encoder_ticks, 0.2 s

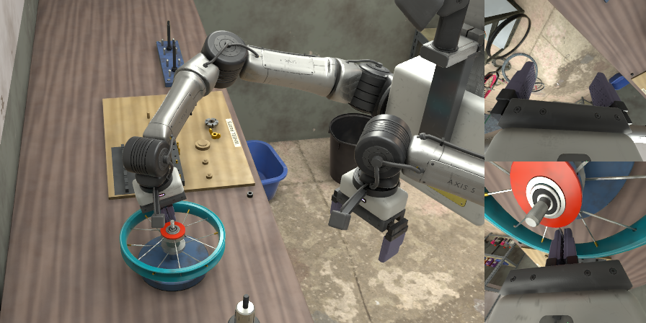R joints 109 35 -121 72 -61 88 -37, 599 -289 937, -24 1 -97, 89 -39 -23, 2. L joints 122 32 -98 94 118 -97 62, 500 136 1140, 0 0 -100, 0 -100 0, 94. Torso joints 224. Base. Camera 1157 561 1830, -54 -60 -60, -77 64 5
3284,2444,671,2866,1353,3053,1621,2,3439,2412,932,3119,3389,941,2754,94,224,0,0,2048

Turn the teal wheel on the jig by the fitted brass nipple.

3268,2467,688,2869,1444,3063,1754,0,3439,2412,932,3120,3389,941,2754,94,224,0,0,2048
